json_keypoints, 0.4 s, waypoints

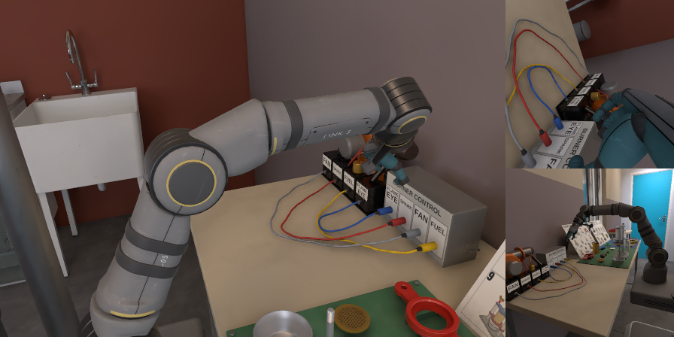R 558 154 183, 46 1 -89, -4 100 0, 32, tips 13 8 92, 13 70 93, 5 37 62. Base. Camera 157 -401 509, 22 88 -42, 96 -26 -6
{"arm": {"points": [503.0, 152.6, 289.4, 558.6, 128.0, 182.6, 556.7, 180.4, 182.4], "thumb": [13.0, 8.4, 91.9], "index": [12.5, 70.1, 92.8], "middle": [5.0, 36.8, 62.1]}, "base": [0.0, 0.0, 0.000]}

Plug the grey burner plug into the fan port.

{"done": true}
